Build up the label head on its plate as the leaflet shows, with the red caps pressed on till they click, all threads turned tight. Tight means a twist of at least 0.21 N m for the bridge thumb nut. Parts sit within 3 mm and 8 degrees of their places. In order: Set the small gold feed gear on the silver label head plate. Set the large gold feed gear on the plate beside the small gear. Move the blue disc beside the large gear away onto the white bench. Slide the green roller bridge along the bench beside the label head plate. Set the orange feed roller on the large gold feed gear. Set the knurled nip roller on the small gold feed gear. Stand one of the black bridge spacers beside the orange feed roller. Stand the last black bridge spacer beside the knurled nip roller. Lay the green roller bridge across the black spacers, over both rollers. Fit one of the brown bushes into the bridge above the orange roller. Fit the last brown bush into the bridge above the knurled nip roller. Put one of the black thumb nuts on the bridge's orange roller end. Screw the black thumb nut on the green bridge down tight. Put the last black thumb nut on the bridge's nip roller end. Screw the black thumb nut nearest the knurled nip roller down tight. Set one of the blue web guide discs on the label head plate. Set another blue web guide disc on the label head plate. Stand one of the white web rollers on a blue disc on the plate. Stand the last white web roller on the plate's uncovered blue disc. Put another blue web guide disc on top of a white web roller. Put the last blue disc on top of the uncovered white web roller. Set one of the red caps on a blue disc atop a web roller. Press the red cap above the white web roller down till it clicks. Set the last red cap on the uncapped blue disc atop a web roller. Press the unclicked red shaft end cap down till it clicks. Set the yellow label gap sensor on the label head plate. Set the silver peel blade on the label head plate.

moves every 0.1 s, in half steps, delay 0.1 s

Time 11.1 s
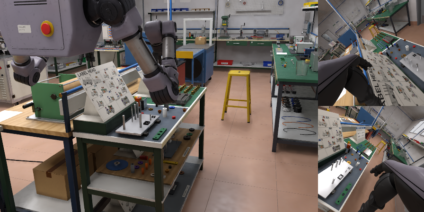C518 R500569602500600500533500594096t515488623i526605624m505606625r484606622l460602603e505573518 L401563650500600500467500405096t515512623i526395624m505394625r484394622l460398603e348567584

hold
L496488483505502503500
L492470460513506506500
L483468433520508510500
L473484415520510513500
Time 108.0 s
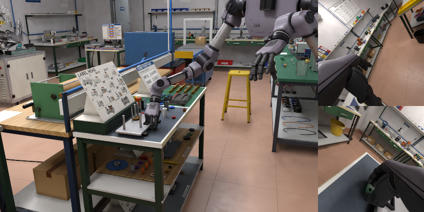C518 R492656635499600498477498403025t514524624i522564625m505564625r488543555l472540551e566573681 L597561517499598479585512552096t515512623i526395624m505394625r484394622l460398603e677571533

R518498476
R538500484t501524493m500489495
R556502485
R563500482
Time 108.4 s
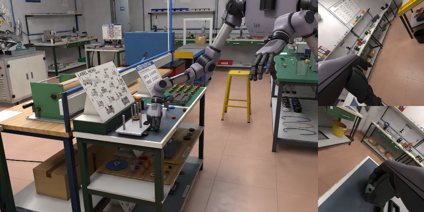C518 R497656631499600498479498402025t514524624i522564625m505563625r488543555l472540551e568575678 L597561517499598479585512552096t515512623i526395624m505394625r484394622l460398603e677571533

R567500480
R564500481
R554500484
R540500489500500500500
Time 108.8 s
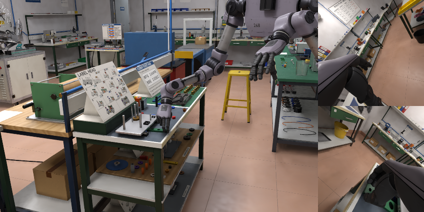C518 R510656627499600498478498402025t514524624i522564625m505563625r488543555l472540551e581579682 L597561517499598479585512552096t515512623i526395624m505394625r484394622l460398603e677571533

R524500499500506500500
R508500510500512500500
R487500513
R468500513
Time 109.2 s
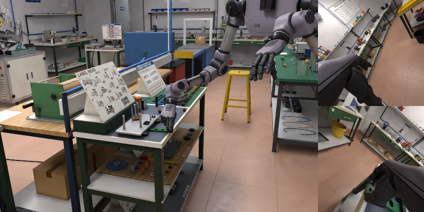C518 R515656627499600498473498404025t512524624i522563625m505564625r488543555l472540551e587581684 L597561517499598479585512552096t515512623i526395624m505394625r484394622l460398603e677571533

R456498510
R453498511
R458500511
R467500508
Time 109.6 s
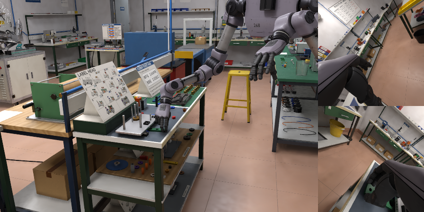C518 R506656630499600498473498404025t512524624i522563625m505564625r488543555l472540551e581579683 L597561517499598479585512552096t515512623i526395624m505394625r484394622l460398603e677571533

R480500497500494500500
R496500488500488500500
R518498483
R538500484
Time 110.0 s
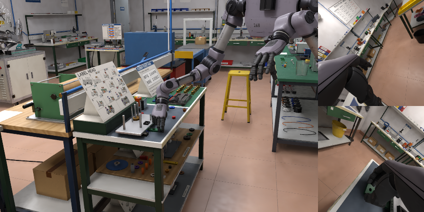C518 R503656629499600498478498402025t513524624i522564625m505564625r488543555l472540551e575577680 L597561517499598479585512552096t515512623i526395624m505394625r484394622l460398603e677571533

R557500484
R561500481
R564500481
R562500480
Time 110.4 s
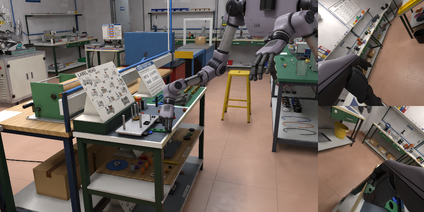C518 R514656625499600498478498402025t514524624i522564625m505564625r488543555l472540551e584580682 L597561517499598479585512552096t515512623i526395624m505394625r484394622l460398603e677571533

R553500483
R540500489
R522500499500502500500
R508500505500506500500
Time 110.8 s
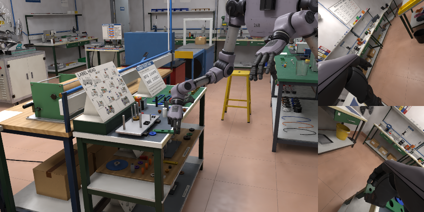C518 R524656622499600498478498402025t512524624i522563625m505564625r488543555l472540551e595582682 L597561517499598479585512552096t515512623i526395624m505394625r484394622l460398603e677571533

R502500508500508500500
R502500508500508500500
Rt504524493i499489497m500488495
R501500503
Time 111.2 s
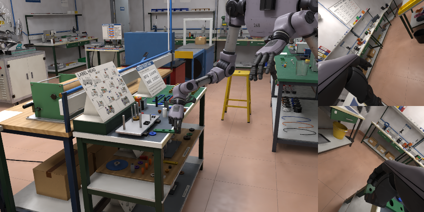C518 R525656624499600498473498404025t512524624i522563625m505564625r488543555l472540551e597582683 L597561517499598479585512552096t515512623i526395624m505394625r484394622l460398603e677571533

hold
hold
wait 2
Rt504523493
hold
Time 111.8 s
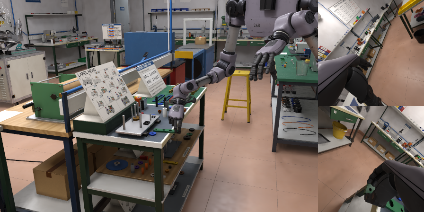C518 R525656624499600498473498404025t513524624i522563625m505564625r488543555l472540551e597582684 L597561517499598479585512552096t515512623i526395624m505394625r484394622l460398603e677571533

hold
R498498499499508502500
R495498497501518503500
R494498494501528503500
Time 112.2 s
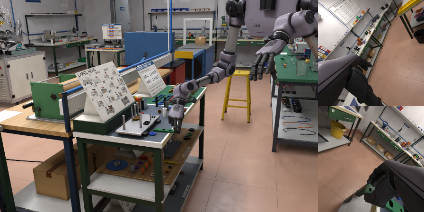C518 R525656624498600498469497405025t513524624i522564625m505564625r488543555l472540551e598582684 L597561517499598479585512552096t515512623i526395624m505394625r484394622l460398603e677571533

R491498492499534502500
R490500494500536500500
R488500497500536500500
R486498496500536500500
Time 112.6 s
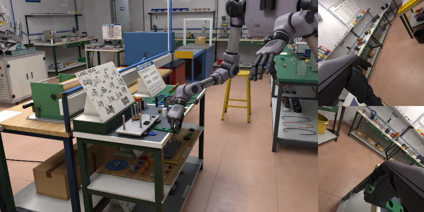C518 R523656623498600499448498415025t513524624i522564625m505564625r488543555l472540551e602583681 L597561517499598479585512552096t515512623i526395624m505394625r484394622l460398603e677571533

R486500496502536501500
R484500495502536501500
R483500497500536500500
R481498500499538502500
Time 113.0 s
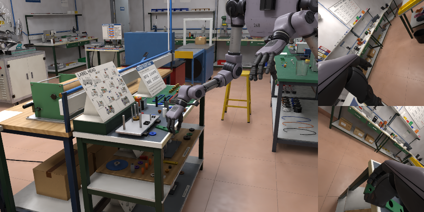C518 R520656622498600499427498432025t513524624i522564625m505564625r488543555l472540551e606584676 L597561517499598479585512552096t515512623i526395624m505394625r484394622l460398603e677571533

R480498502501536503500
R481500500502536501500
R480500502500536500500
R481500504500534500500
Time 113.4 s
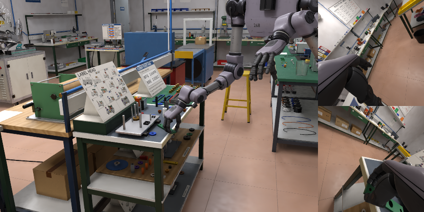C518 R515656622497600500412497453025t513524624i522564625m505564625r488543555l472540551e606584671 L597561517499598479585512552096t515512623i526395624m505394625r484394622l460398603e677571533

R482500506500532500500
R486500503500524500500
R489498503502516501500
R494500501502510501500
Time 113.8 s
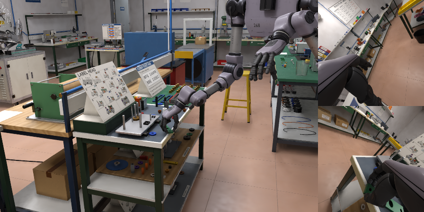C518 R512656623497600500404497471025t513524624i522564625m505564625r488543555l472540551e605584667 L597561517499598479585512552096t515512623i526395624m505394625r484394622l460398603e677571533

R497500501
R500500500500502500500
hold
hold
R500502500
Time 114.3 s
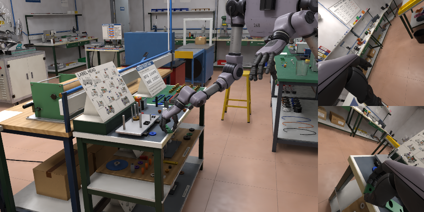C518 R511656623497600501403497476025t513524624i522564625m505564625r488543555l472540551e604584666 L597561517499598479585512552096t515512623i526395624m505394625r484394622l460398603e677571533

R500506500t503517496i499491498m500492497
Rt501506499i500497499m500497499
Rt500499500i500501500m500501500
hold
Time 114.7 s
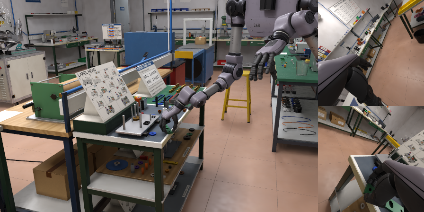C518 R511656623497600501403497475027t513523624i522564625m505565625r488543555l472540551e604584666 L597561517499598479585512552096t515512623i526395624m505394625r484394622l460398603e677571533

Ri500501500m500501500
Rt500499500i500501500m500501500
Rt500497500i500503500m500503500
Rt500494500i501508500m500507500r500499503l500499502
Rt501495500i501509500m500508500r500499505l500499504
Rt501498500r500499505l500499504
Rm500503500r500499505l500499505
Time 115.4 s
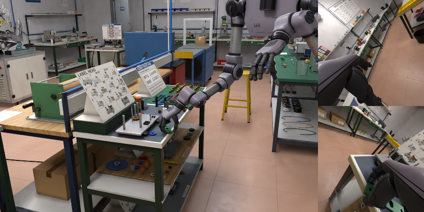C518 R512656623497600501403497475040t514518624i523572626m505572625r488542558l472539553e604584666 L597561517499598479585512552096t515512623i526395624m505394625r484394622l460398603e677571533

Rt501501500r500499505l500499504
Rr500499504l500499504
Rr500499503l500499502
Rr500499502
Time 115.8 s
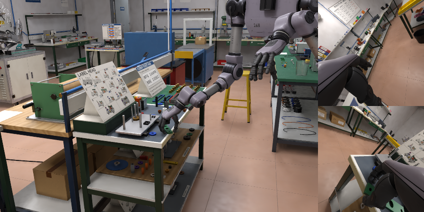C518 R512656623497600501403497475043t515518624i523575625m505575625r489541564l473538558e604584666 L597561517499598479585512552096t515512623i526395624m505394625r484394622l460398603e677571533

hold
hold
R499478502
R495454508
R487436525498502499500
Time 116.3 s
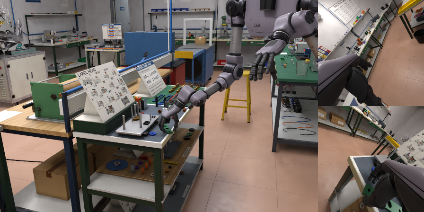C518 R511653623497600501403497476042t515518624i523575625m505575625r489540566l473538559e605584667 L597561517499598479585512552096t515512623i526395624m505394625r484394622l460398603e677571533

R475426544
R465426563501502498500
R458434575501504498500
R454446582500504500500
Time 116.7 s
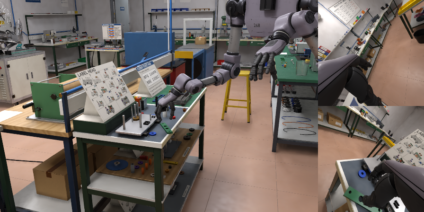C518 R507640632497600500403498477042t515518624i523575625m505575625r489540566l473538559e603584676 L597561517499598479585512552096t515512623i526395624m505394625r484394622l460398603e677571533

R452454585500504500500
R451460590500504500500
R450464591500506500500
R449470593
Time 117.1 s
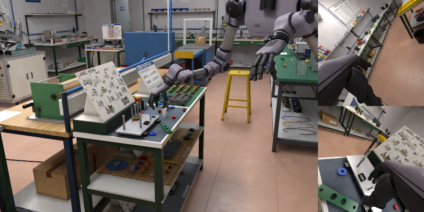C518 R496629652498600500402498480042t515518624i523575625m505575625r489540566l473538559e593578696 L597561517499598479585512552096t515512623i526395624m505394625r484394622l460398603e677571533

R449472593500504500500
R448476595500504500500
R448480595500506500500
R451486590500506500500
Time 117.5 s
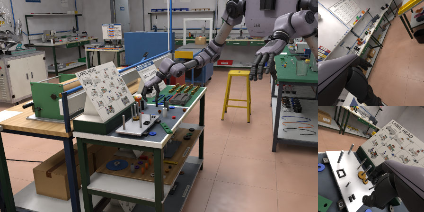C518 R485624672498600500401498483042t515518624i523575625m505575625r489540566l473538559e582565715 L597561517499598479585512552096t515512623i526395624m505394625r484394622l460398603e677571533

R453488584499504502500
R461496570499504502500
R471500555
R485502528500502500500
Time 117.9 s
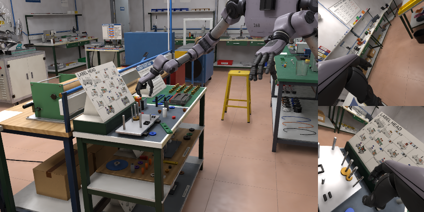C518 R476622688498600499401498487042t515518624i523575625m505575625r489540566l473538559e574553725 L597561517499598479585512552096t515512623i526395624m505394625r484394622l460398603e677571533

R496502510
hold
hold
hold
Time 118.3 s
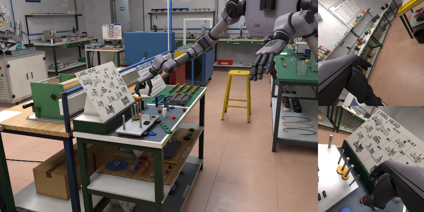C518 R475622691498600499401498487042t515518624i523575625m505575625r489540566l473538559e573552726 L597561517499598479585512552096t515512623i526395624m505394625r484394622l460398603e677571533

B500499499
B500490493
B499475482
B498460472
B497453466
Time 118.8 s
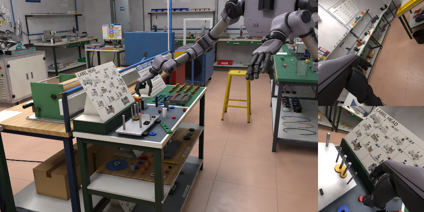C518 R475623696498600499401498489042t515518624i523575625m505575625r489540566l473538559e573552731 L592561520499598479586512550096t515512623i526395624m505394625r484394622l460398603e673571535

R498498503 B497454468
B498466476
B499483488
hold
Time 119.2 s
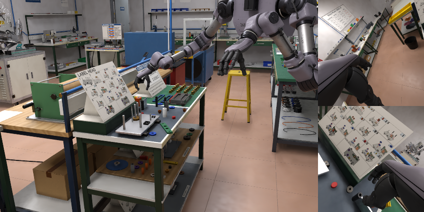C518 R470622729497600500400497498042t515518624i523575625m505575625r489540566l473538559e572552753 L572561543497598480590512542096t515512623i526395624m505394625r484394622l460398603e654571549

hold
hold
hold
hold
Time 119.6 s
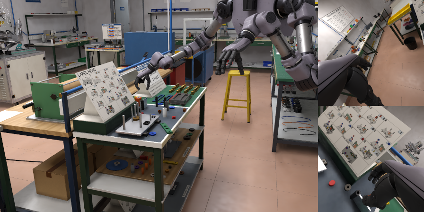C518 R471622730497600500400497498042t515518624i523575625m505575625r489540566l473538559e572552754 L572561543497598479590512542096t515512623i526395624m505394625r484394622l460398603e654571550

hold
R491506518500496500500t500498500i500503500m500503500
R483514539500492500500t500494500i501506500m500506500
R475520555500488500500t500492500i501507500m500508500
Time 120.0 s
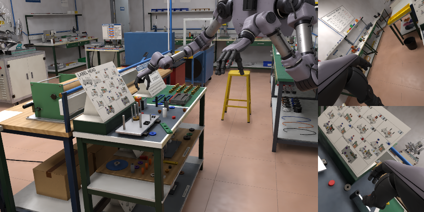C518 R470623731498600500400498497043t515518624i523576625m505576625r489540566l473538559e572552754 L572561543497598479590512542096t515512623i526395624m505394625r484394622l460398603e654571549

R473526563500484500500t500494500
R473530563500484500500i500503500
R475530555502488501500
R481530542502490501500
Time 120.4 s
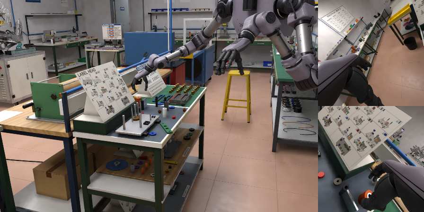C518 R465628743498600499401498487058t515511624i524583625m505583625r489540566l473538559e566551752 L571561543497598479590512542096t515512623i526395624m505394625r484394622l460398603e654571550

R487528532502492501500
R492522521
R495518511500498500500
R498512503500498500500
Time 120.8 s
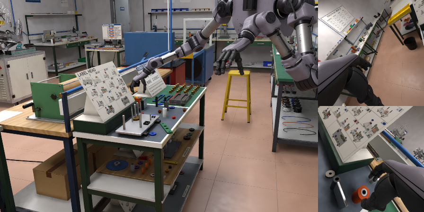C518 R462633751497600499402497482058t515510624i524583626m505583625r489540566l473538559e560553746 L571561543497598479590512542096t515512623i526395624m505394625r484394622l460398603e654571550

hold
R500502500
hold
hold
hold
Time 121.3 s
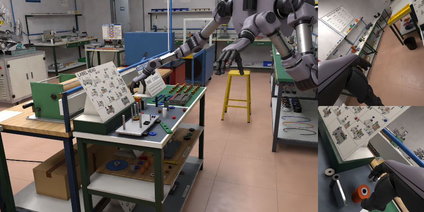C518 R461635751497600499402497481058t515510624i524583626m505583625r489540566l473538559e559554745 L571561543497598479590512542096t515512623i526395624m505394625r484394622l460398603e654571550

R502516501
R502532501
R500542500
R500538500
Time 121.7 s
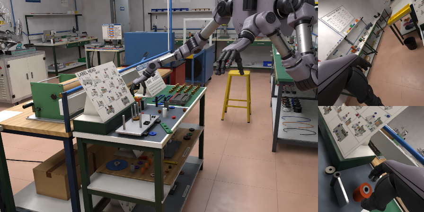C518 R462638751497600499402497481058t515510624i524583626m505583625r489540566l473538559e558555742 L571561543497598479590512542096t515512623i526395624m505394625r484394622l460398603e654571550

R500530500
R503522499
R500510500
hold
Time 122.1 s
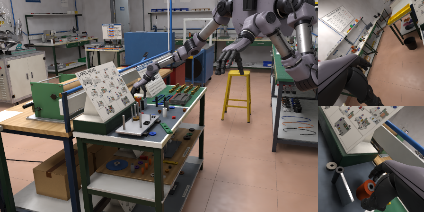C518 R462645751497600499402497481058t515510624i524583626m505583625r489540566l473538559e553557736 L571561543497598479590512542096t515512623i526395624m505394625r484394622l460398603e654571550

hold
R500500500t500502500i500498500m500498500
Rt500506500i500495500m500495500
Rt500509500i499492500m500492500
Rt500511500i499490500m500490500
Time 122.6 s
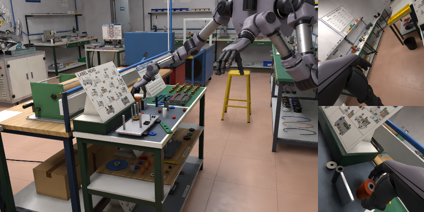C518 R462645751497600499402497481052t515514624i523580626m505580625r489540566l473538559e553557735 L571561543497598479590512542096t515512623i526395624m505394625r484394622l460398603e654571550

Rt500501500i500499500m500499500
Rt501507499i500497499m500497499r500500498l500500499
Rt501514497i500494499m500494498r500500497l500500497
Rt502522495i499488498m500488497r500500497
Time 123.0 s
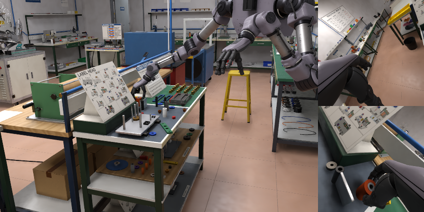C518 R462645751497600499402497481040t515521624i523575625m505575625r489540565l473538559e553557735 L571561543497598479590512542096t515512623i526395624m505394625r484394622l460398603e654571550

Rt501519495r500500497
Rt501520495i499488498m500489497r500500497l500500498
Ri499489498l500500498
Rt502520495r500500497l500500498
Rl500501498
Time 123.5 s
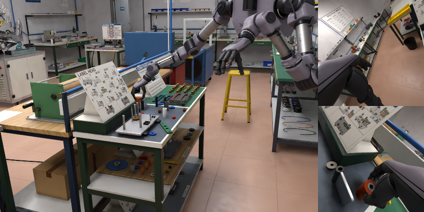C518 R462645751497600499402497481037t514522624i523573625m505574625r489540561l473538555e553557735 L571561543497598479590512542096t515512623i526395624m505394625r484394622l460398603e654571550

R500498500
R499488502r500501498l500501498
R500472500
R499444494
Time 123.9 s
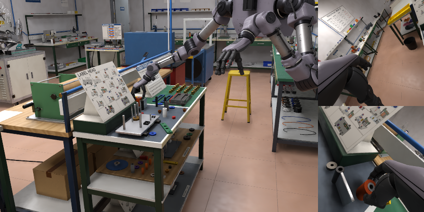C518 R462645751497600499402497481037t514522624i523573625m505574625r488541558l473539553e554557736 L572561543497598479590512542096t515512623i526395624m505394625r484394622l460398603e654571550

R500418481501498498500r500501498l500501499
R500412458
R501416434500496500500
R502430417497496501500
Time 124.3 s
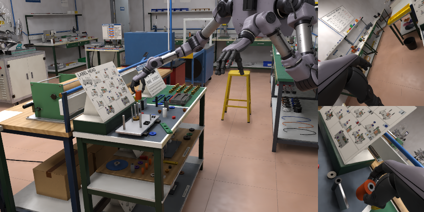C518 R462630747498600500402498480037t514522624i523573625m505574625r488542556l472540552e562552748 L571561543497598479590512542096t515512623i526395624m505394625r484394622l460398603e654571550

R500438406497494501500
R499452403498494499500
R500460398500494500500
R502468395500494500500
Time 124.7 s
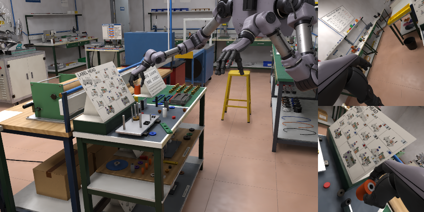C518 R462617728498600500403498476037t514522624i523573625m505574625r488542556l472540552e564550751 L571561543497598479590512542096t515512623i526395624m505394625r484394622l460398603e654571550

R499474391498494499500
R499480391498494499500
R499482391500494500500
R502486391500492500500
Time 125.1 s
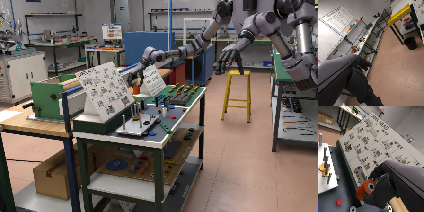C518 R462611706498600500404498473037t514522624i523573625m505574625r488542556l472540552e563560741 L571561543497598479590512542096t515512623i526395624m505394625r484394622l460398603e653571550

R501490392500492500500
R501494392500494500500
R500498394500494500500
R501502404500494500500
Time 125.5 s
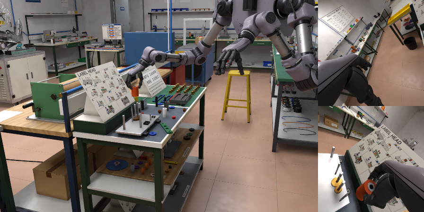C518 R462609683498600500405498468037t514522624i523573625m505574625r488542556l472540552e562571720 L571561543497598479590512542096t515512623i526395624m505394625r484394622l460398603e653571550

R500504420500496500500
R502506444
R501506465500498500500
R501504484t504520495r500501500l500501499
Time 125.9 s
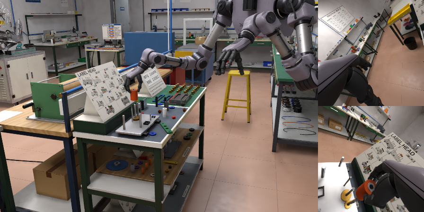C518 R462610666498600500406498465037t514522624i523573625m505574625r488542556l472540552e561575702 L571561543497598479590512542096t515512623i526395624m505394625r484394622l460398603e654571550

R498502492
R499502497
hold
hold
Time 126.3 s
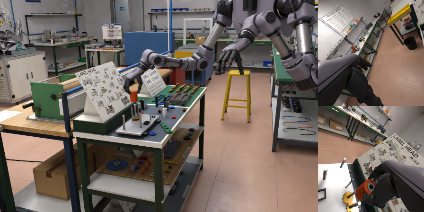C518 R462611663498600500407498464037t516522624i523573625m505573625r488543556l472541551e561575700 L571561543497598479590512542096t515512623i526395624m505394625r484394622l460398603e654571550

R504506486497500498500
R507512474495500497500t501520495
R507514478495500497500
R503510492
